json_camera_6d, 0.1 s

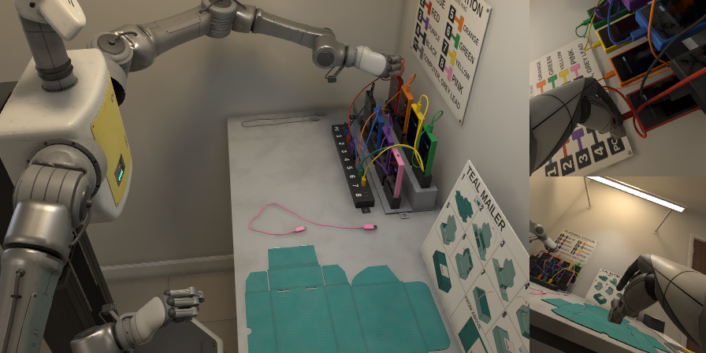R -141 278 1109, 83 6 55, 43 -70 -57, 9, tips 17 33 122, 18 68 124, 7 47 81, -11 44 71. L 402 -333 1529, 82 -20 53, -55 -50 67, 0, tips 19 -44 123, 19 -58 124, 7 -48 68, -11 -46 61. Base. Camera 1025, -4 -76 -65
{"right": {"position": [-0.141, 0.278, 1.109], "rotation": [-0.349, -0.714, 0.606, 0.429, -0.697, -0.574], "gripper": 0.009, "thumb": [0.017, 0.033, 0.122], "index": [0.018, 0.068, 0.124], "middle": [0.007, 0.047, 0.081], "ring": [-0.011, 0.044, 0.071]}, "left": {"position": [0.402, -0.333, 1.529], "rotation": [-0.136, 0.843, 0.520, -0.552, -0.500, 0.667], "gripper": 0.000, "thumb": [0.019, -0.044, 0.123], "index": [0.019, -0.058, 0.124], "middle": [0.007, -0.048, 0.068], "ring": [-0.011, -0.046, 0.061]}, "base": [0.000, 0.000, 0.000]}

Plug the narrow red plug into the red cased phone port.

{"right": {"position": [-0.139, 0.278, 1.109], "rotation": [-0.349, -0.714, 0.607, 0.431, -0.697, -0.573], "gripper": 0.009, "thumb": [0.017, 0.033, 0.122], "index": [0.018, 0.068, 0.124], "middle": [0.007, 0.047, 0.081], "ring": [-0.011, 0.044, 0.071]}, "left": {"position": [0.403, -0.329, 1.531], "rotation": [-0.155, 0.842, 0.517, -0.553, -0.507, 0.661], "gripper": 0.000, "thumb": [0.021, -0.061, 0.112], "index": [0.023, -0.042, 0.112], "middle": [0.007, -0.048, 0.071], "ring": [-0.011, -0.046, 0.065]}, "base": [0.000, 0.000, 0.000]}
